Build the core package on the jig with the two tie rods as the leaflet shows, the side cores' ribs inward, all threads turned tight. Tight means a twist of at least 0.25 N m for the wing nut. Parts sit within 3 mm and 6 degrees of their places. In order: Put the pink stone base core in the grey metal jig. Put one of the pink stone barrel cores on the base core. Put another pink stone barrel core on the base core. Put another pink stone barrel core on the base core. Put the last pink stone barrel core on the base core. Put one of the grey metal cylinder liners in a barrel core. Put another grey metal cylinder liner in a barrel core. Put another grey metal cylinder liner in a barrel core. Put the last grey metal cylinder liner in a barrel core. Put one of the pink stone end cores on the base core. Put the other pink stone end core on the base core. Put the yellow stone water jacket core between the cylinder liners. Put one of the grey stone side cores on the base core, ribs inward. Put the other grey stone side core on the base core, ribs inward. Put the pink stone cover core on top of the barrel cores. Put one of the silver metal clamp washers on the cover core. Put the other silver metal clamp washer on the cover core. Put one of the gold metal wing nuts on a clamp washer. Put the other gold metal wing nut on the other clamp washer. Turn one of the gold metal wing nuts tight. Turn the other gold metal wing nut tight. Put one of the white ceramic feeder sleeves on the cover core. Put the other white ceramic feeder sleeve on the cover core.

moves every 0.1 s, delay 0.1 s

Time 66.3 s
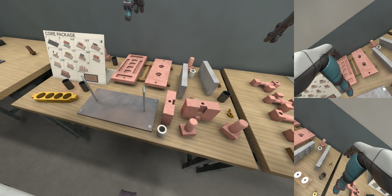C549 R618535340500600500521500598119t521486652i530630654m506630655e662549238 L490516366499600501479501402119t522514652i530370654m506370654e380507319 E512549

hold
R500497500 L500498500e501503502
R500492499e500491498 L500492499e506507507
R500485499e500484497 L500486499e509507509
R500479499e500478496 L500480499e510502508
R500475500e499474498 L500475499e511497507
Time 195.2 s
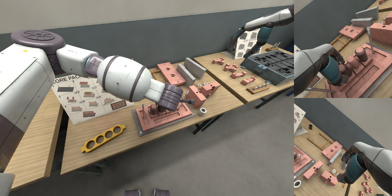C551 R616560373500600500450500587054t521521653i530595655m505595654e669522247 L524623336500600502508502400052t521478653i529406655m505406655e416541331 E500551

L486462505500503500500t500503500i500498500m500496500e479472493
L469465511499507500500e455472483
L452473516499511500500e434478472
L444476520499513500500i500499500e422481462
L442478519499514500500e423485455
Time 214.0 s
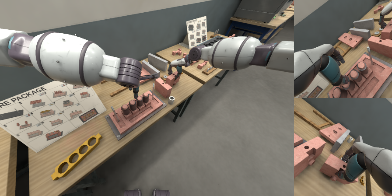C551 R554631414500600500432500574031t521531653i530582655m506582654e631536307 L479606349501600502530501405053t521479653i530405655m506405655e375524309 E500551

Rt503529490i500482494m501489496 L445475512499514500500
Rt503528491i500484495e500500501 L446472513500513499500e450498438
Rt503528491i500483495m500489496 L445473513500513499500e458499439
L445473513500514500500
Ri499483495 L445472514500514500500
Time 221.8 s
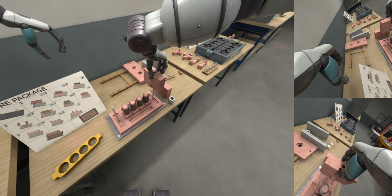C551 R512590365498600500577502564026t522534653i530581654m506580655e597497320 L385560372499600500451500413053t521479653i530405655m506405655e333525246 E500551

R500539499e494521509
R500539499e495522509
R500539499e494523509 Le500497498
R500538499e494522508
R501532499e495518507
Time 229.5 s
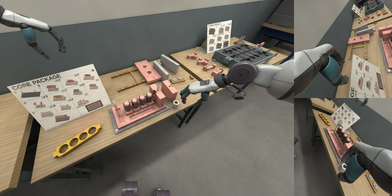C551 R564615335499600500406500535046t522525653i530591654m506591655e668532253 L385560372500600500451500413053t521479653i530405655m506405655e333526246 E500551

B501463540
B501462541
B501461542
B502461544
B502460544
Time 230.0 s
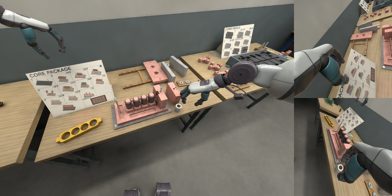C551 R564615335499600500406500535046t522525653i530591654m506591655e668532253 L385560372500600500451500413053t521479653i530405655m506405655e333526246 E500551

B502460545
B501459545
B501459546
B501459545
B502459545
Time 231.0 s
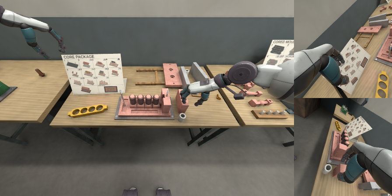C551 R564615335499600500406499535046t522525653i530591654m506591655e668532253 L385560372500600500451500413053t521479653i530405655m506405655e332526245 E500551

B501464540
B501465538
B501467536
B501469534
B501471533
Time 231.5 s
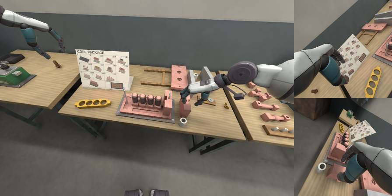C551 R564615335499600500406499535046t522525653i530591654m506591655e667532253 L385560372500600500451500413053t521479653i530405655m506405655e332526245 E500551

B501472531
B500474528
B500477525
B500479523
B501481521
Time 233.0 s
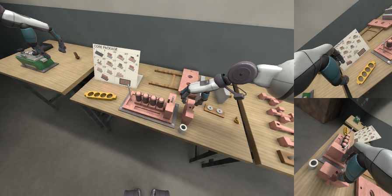C551 R564615335499600500406499535046t522525653i530591654m506591655e668532253 L385560372500600500451500413053t521479653i530405655m506405655e333526245 E500551

R506510498 L511538501500494500500t500510500i500490500m500491500
R503509499 L515552501500492500500t500509500i500491500m500492500
R500506500 L517560501500491500500
L517561501500491500500e500508504
L517560501501491500500e501505507
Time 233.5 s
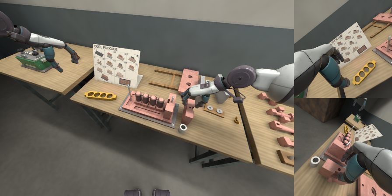C551 R566619334500600500407500536046t522525653i530591654m506591655e668533252 L391581372499600499461499408074t521489653i530394655m506395655e332530246 E500551

R501500500 L518560501501491500500e503505511
L518561501500491500500
L518560501500491500500
L517560501501491500500
L517559501501491500500e508510523
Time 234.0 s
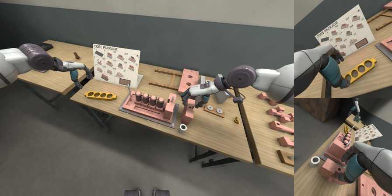C551 R566619334500600500407500536046t522525653i530591654m506591655e668533252 L400612373500600499477499403076t521490653i530394655m506394655e334534253 E500551

L514552500501493500500
L511543500501495500500
L507529500501497500500
L503517500
L500507500
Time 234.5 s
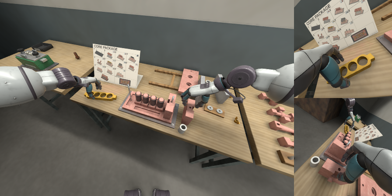C551 R566619334500600500407500536046t522525653i530591654m506591655e668533252 L406637373500600500488500401076t521490653i530394655m506394655e338539262 E500551

L499503499500500500500
hold
hold
R500505499
R500511498500500501500
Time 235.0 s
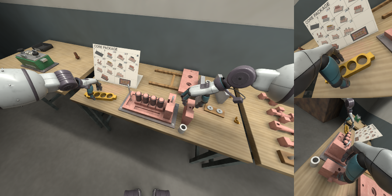C551 R566619334500600500407500536046t522525653i530591654m506591655e668533252 L406639373500600500489500401076t521490653i530394655m506394655e338540262 E500551

R500518498
R500522499t500502500i500499500m500498500
R500519500t500506500i500496500m500495500
R500512500m500495500
R500505500t500505500i500496500m500495500
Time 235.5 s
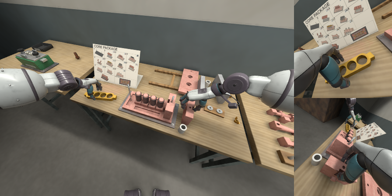C551 R566628333499600500407500536042t522527653i530589654m506589655e668535254 L406639373500600500489500401076t521490653i530394655m506394655e338540262 E500551

Rt500504500i500496500m500495500
R500500500t500504500i500496500m500495500
Rt499504500i500496500m500494500e499496502
Rt499499500i500496500m500500499
Rt500505499i500498500m500497499
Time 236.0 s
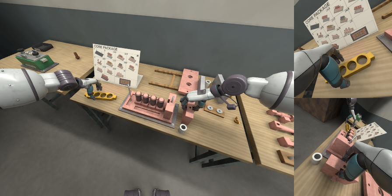C551 R566629333499600500407499536029t522533653i530583654m506583655e668535254 L406639374500600500489500401076t521490653i530394655m506394655e338540262 E500551

Rt501516496i500492498m500494498
Rt503527492i499485495m501490497
Rt503528490i499483494m501489496
Rt503528491i500482495m501488496
Ri500482495m500488496
hold
R500498500
R500491500
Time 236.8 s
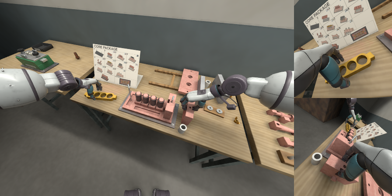C551 R566630333499600500407499536026t522535653i530581654m506582655e668535254 L406639374500600500489500401076t521490653i530394655m506394655e338540262 E500551

R499479501
R492459503 L500499500
R483441504
R477434506e497481510
R475434507e493477514
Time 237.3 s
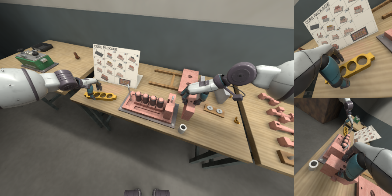C551 R561612335499600500407499536026t522535653i530581655m506581655e667532253 L406639374500600500489500401076t521490653i530394655m506394655e338540262 E500551

R475435508e491475517
R475436508e490474518
R472440508e486472523
R466447509e483472528
R454467514e474472541
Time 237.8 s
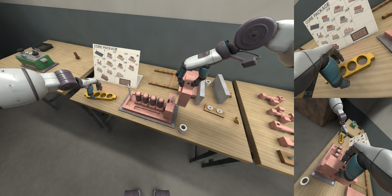C551 R547580339499600500407499536026t522535653i530581655m505581655e663519262 L406639374500600500489500401076t521490653i530394655m506394655e338540262 E500551

R442487518500499500500e466475552
R436498520e459476556
R436499520e455477553
R437497519e451478550
R437497518e450483547
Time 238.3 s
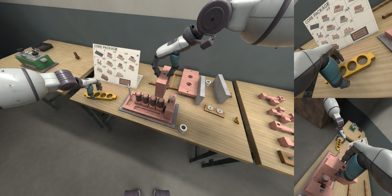C551 R517575348500600499406500535026t522535653i530581655m505581655e645506287 L406639373500600500489500401076t521490653i530394655m506394655e338540262 E500551

R437497519501499500500e448485544
R437499519e445488541
R436498520501499501500e444490537
R438497520e446492532
R448498516e451495526
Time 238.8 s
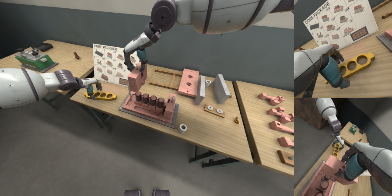C551 R483576358500600498406501534026t522535653i530581655m505581655e616499310 L406639373500600500489500401076t521490653i530394655m506394655e338540262 E500551

R461502512e463500519
R479503507e480501510 L501499499
R494505503e493500503
R502503501
R503501500501500500500
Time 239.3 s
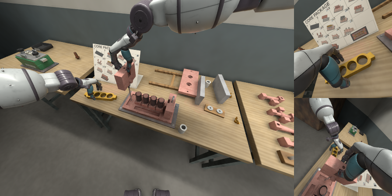C551 R469579362500600499406500533026t522535653i530581655m505581655e599498319 L406639373500600500489500401076t521490653i530394655m506394655e338540262 E500551

hold
Rt501529490
hold
hold
hold
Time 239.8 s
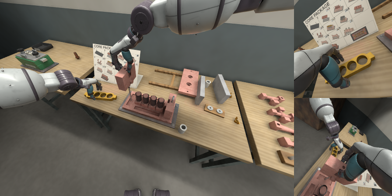C551 R469579363500600500406500533026t522535653i530581655m505581655e599498319 L406639373500600500489500401076t521490653i530394655m506394655e338540262 E500551

hold
R500497499
hold
R499496498
hold
R500496499
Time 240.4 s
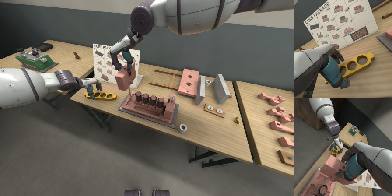C551 R469579362500600500406500533026t522535653i530581655m505581655e599498319 L406639373500600500489500401076t521490653i530394655m506394655e338540262 E500551

hold
hold
R501494498500499500500
R501491498
R501491498499498500500
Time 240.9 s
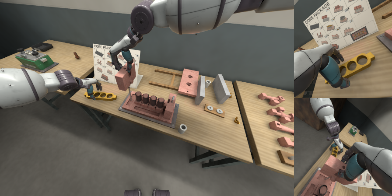C551 R469578362499600500406500533026t522535653i530581655m505581655e600498319 L406639373500600500489500401076t521490653i530394655m506394655e338540262 E500551

R501493498
R501495498
R500495499
hold
hold
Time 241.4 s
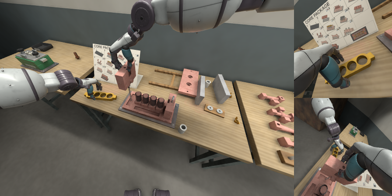C551 R470577362499600499405500531026t522535653i530581655m505581655e600499319 L406639373500600500489500401076t521490653i530394655m506394655e338540262 E500551

R500496499
hold
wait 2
R500498499
R500500499
R500502499
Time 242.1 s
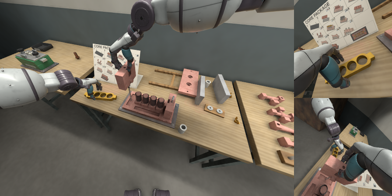C551 R470577362499600499405500531026t522535653i530581655m505581655e600499319 L406639373500600500489500401076t521490653i530394655m506394655e338540262 E500551

R500503500
R500503500
R500502499
R500502499
R500502499
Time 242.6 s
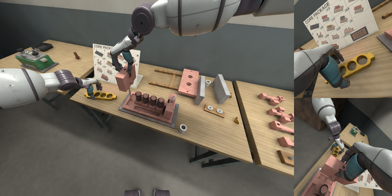C551 R470580362499600499405500531026t522535653i530581655m505581655e600500320 L406639373500600500489500401076t521490653i530394655m506394655e338540262 E500551

R501502499
hold
R500497500
hold
hold
